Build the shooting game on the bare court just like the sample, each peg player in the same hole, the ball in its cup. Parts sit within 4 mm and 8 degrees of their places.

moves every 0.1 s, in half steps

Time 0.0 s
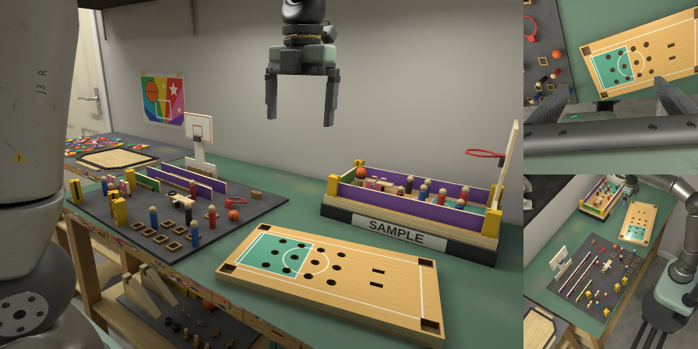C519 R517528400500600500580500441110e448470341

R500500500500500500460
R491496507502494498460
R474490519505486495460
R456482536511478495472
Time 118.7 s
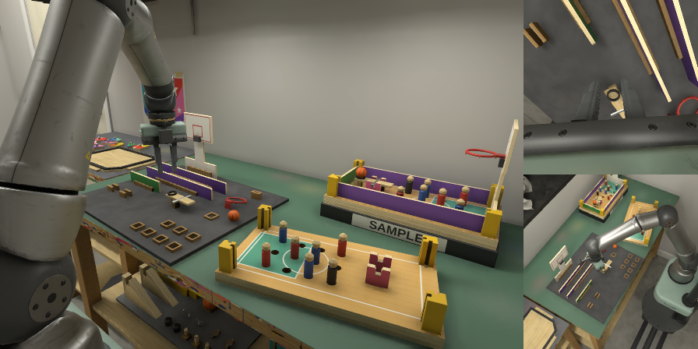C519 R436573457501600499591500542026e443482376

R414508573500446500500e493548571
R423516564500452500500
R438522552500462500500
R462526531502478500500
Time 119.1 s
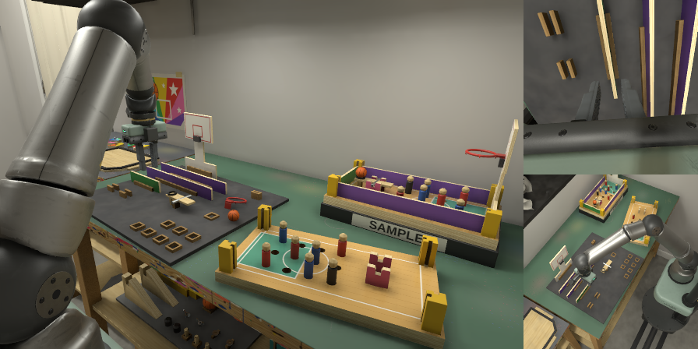C519 R417576474500600499566500575026e441492390

R484526514502490502500
R498514502
R500504500500500500500
hold
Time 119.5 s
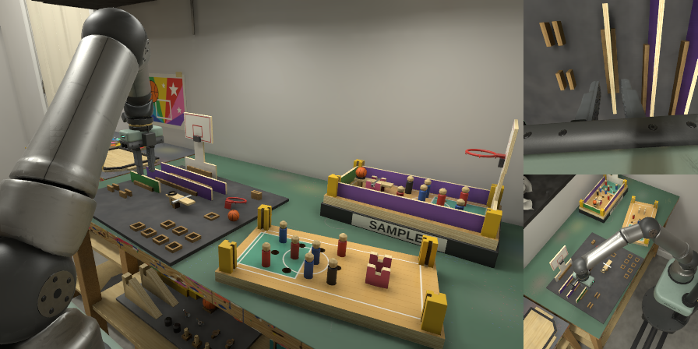C519 R415580475500600500562500578026e440495393

hold
R502520502
R502538504
R500542502
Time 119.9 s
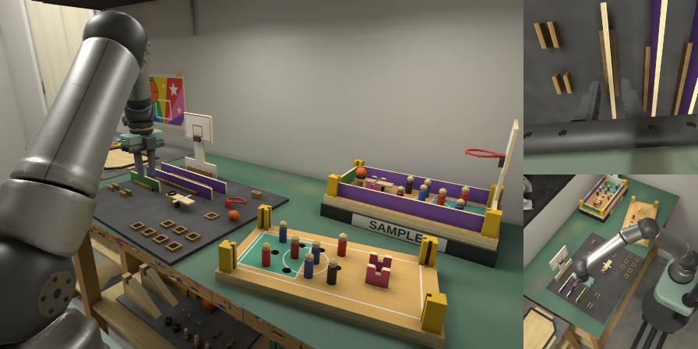C519 R415584476500600500563500578026e440496394

R500534500
R500520500
hold
hold
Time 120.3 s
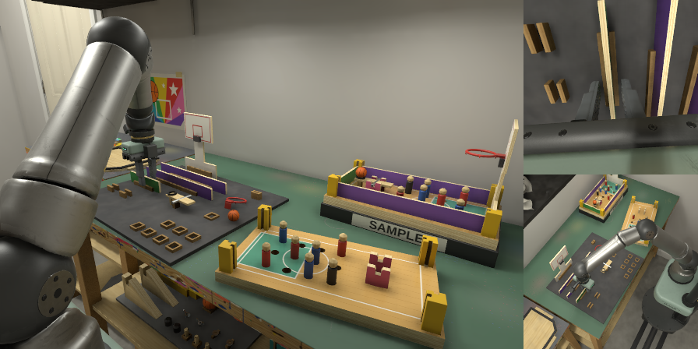C519 R415588476500600500563500578026e440497395

hold
R500500500500500500474
hold
hold
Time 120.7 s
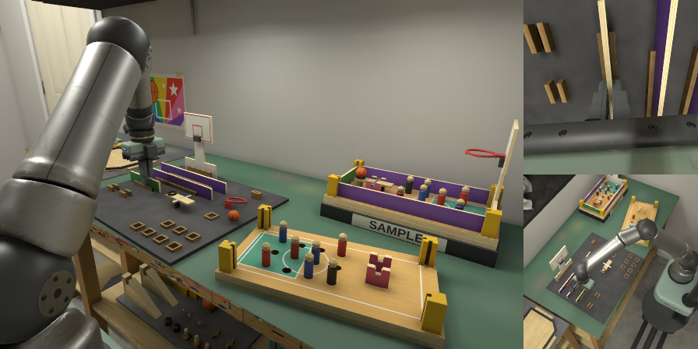C519 R415588476500600500563500578005e440497395

hold
R500496500
R500480500
R504458498
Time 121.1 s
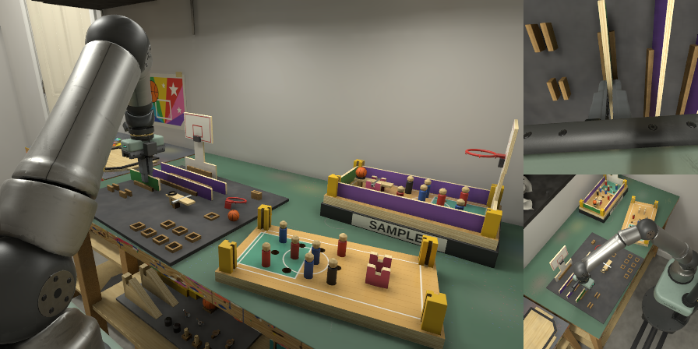C519 R415585476500600500563500578005e440497395

R519434488502504500500
R535424473502510500500
R561436452502516498500
R581462436501520496500
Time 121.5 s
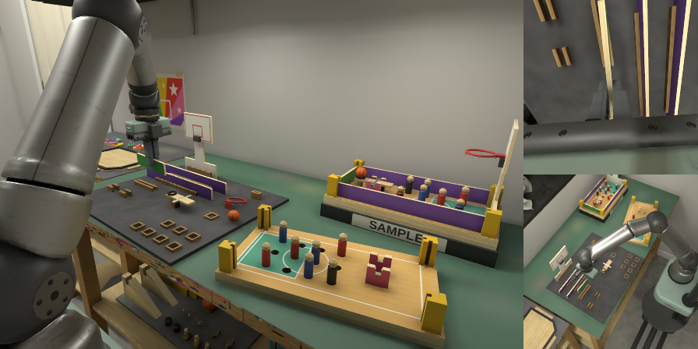C519 R423572470501600502568498573005e443488385

R594480426501522496500
R598488425503524496500
R598492425503524496500
R597494423501524496500
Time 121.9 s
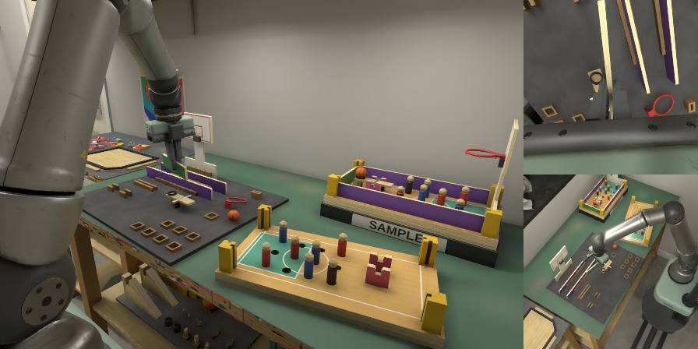C519 R443569454505600504580494560005e445478367

R599494423501524496500
R599494423501524496500
R597494423501524494500
R597494423501524494500
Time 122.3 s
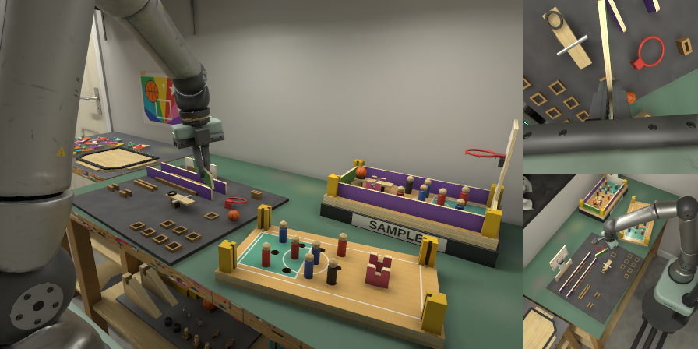C519 R465568437509600504589490544005e445472353

R599494423501524494500
R599494421501526496500
R599494423501526494500
R599492423501524494500
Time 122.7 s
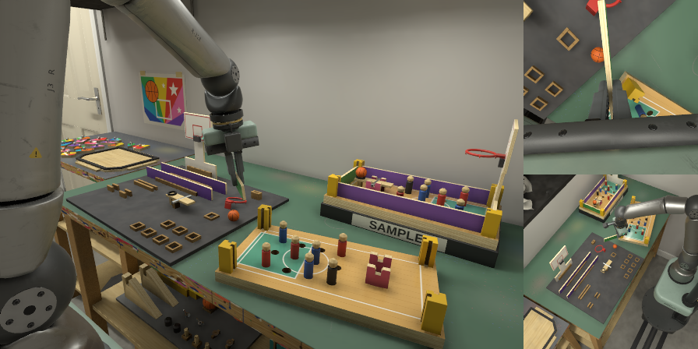C519 R490566417514599504596486524005e443470344

R597494423501524494500
R597494423501524494500
R599494421499524494500
R599494421499524494500
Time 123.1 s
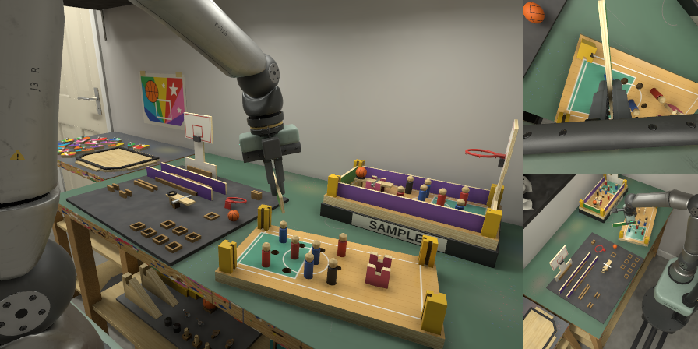C519 R511565400518598501598482506005e444469340

R597494423499524494500
R597494423499524494500
R599494421499524494500
R599494421499524492500
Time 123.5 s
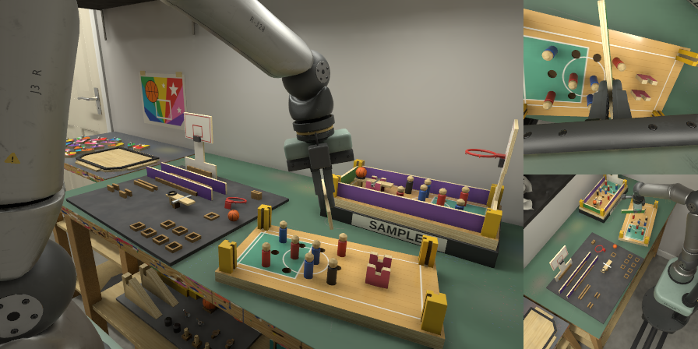C519 R533564383522597497597478488005e450470339

R597494423499524492500
R597494423499524494500
R595496424497524494500
R590500426497522494500
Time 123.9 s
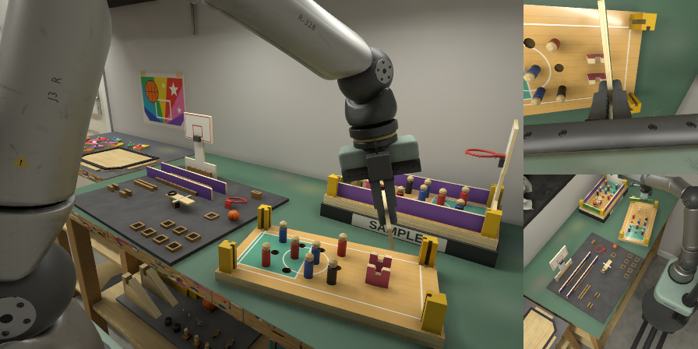C519 R554563366525596492592473471005e459473340

R579508436497520494500
R566516445500516496500
R542522469500510496500
R518524486
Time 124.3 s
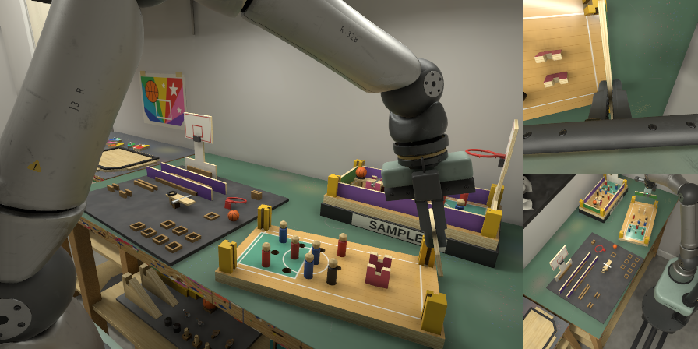C519 R566567356527596488588471462005e469476341

hold
R500504500
hold
hold
R500512500
